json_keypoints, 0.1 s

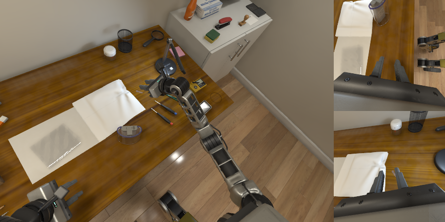R 678 -270 106, 71 18 -68, 24 -97 0, 30. L 461 168 133, 14 -55 -82, -97 10 -23, 30. Camera 340 73 780, 22 -44 -87, -63 -75 22
{"right": {"points": [592.3, -291.2, 187.7, 671.8, -245.4, 106.4, 684.0, -294.0, 106.4]}, "left": {"points": [444.2, 233.8, 231.6, 436.8, 170.5, 126.9, 485.1, 165.3, 138.5]}}

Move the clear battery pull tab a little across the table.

{"right": {"points": [589.2, -290.5, 196.1, 668.3, -244.6, 114.5, 680.6, -293.2, 114.4]}, "left": {"points": [444.3, 233.7, 231.5, 436.9, 170.5, 126.7, 485.2, 165.3, 138.4]}}
